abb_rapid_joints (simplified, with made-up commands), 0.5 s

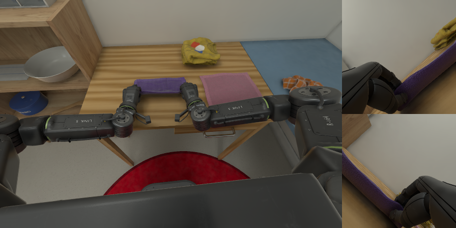R joints 69 44 -107 121 -25 -76 106, 533 -101 807, 68 8 -73, 73 8 68, 1, tips 12 31 104, 18 45 106, 2 45 106, -12 43 103, -25 45 93. L joints 66 44 -103 121 -25 -74 104, 534 97 807, 67 -9 -73, -73 8 -68, 3, tips 15 -36 102, 17 -52 106, 4 -51 106, -10 -47 103, -24 -49 93. Torso joints 604. Base. Head -6 57. Camera 123 -7 1264, 54 -5 -84, -10 -100 0
T_ROB_R: MoveAbsJ [69.3,44.1,-107.4,121.3,-24.8,-75.6,106.2], v10, fine, tool0;
T_ROB_R: g_MoveTo 1.4;
T_ROB_R: Set_thumb [12.5,30.8,104.0];
T_ROB_R: Set_index [17.6,45.0,105.8];
T_ROB_R: Set_middle [2.4,44.5,105.6];
T_ROB_R: Set_ring [-11.5,43.2,103.2];
T_ROB_R: Set_little [-24.6,44.5,92.6];
T_ROB_L: MoveAbsJ [66.3,44.2,-103.4,120.9,-24.7,-74.1,103.7], v10, fine, tool0;
T_ROB_L: g_MoveTo 3.2;
T_ROB_L: Set_thumb [14.9,-35.6,101.8];
T_ROB_L: Set_index [17.0,-51.5,105.7];
T_ROB_L: Set_middle [3.6,-51.3,105.7];
T_ROB_L: Set_ring [-10.4,-46.8,102.7];
T_ROB_L: Set_little [-23.6,-48.8,92.6];
Set_torso [603.6];
Set_base [0.0,0.0,0.0];
Set_head [-5.7,57.3];

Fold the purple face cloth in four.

T_ROB_R: MoveAbsJ [67.7,44.7,-105.5,121.5,-25.2,-75.0,105.0], v20, fine, tool0;
T_ROB_R: g_MoveTo 32.8;
T_ROB_R: Set_thumb [12.5,15.8,104.0];
T_ROB_R: Set_index [17.4,62.3,104.8];
T_ROB_R: Set_middle [3.9,61.6,105.0];
T_ROB_R: Set_ring [-10.4,62.4,102.0];
T_ROB_R: Set_little [-23.6,63.5,91.6];
T_ROB_L: g_MoveTo 33.1;
T_ROB_L: Set_thumb [12.9,-17.1,104.7];
T_ROB_L: Set_index [18.0,-62.5,105.7];
T_ROB_L: Set_middle [3.6,-62.3,105.7];
T_ROB_L: Set_ring [-10.4,-61.9,101.7];
T_ROB_L: Set_little [-22.9,-63.9,91.3];
Set_base [-0.2,0.0,0.0];
Set_head [-5.7,57.2];
